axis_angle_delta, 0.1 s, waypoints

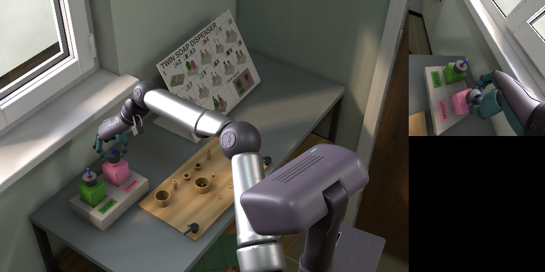R 661 -287 150, 2 -3 -100, 86 52 1, 32, tips 15 22 124, 23 70 125, 6 70 125, -10 43 56, -22 42 51. Base. Camera -155 716 1354, 34 -66 -67, -89 -45 -1

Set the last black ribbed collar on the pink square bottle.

position: 0.0 0.0 -0.3; rotation: -0.12 0.06 -0.99 5.0; gripper: 1.8; thumb: 0.1 1.6 -0.4; index: -0.1 -0.6 -0.1; middle: -0.1 -1.0 -0.4; ring: 0.0 0.0 0.0; little: 0.1 -0.1 0.1
base: 0.1 0.0 0.0
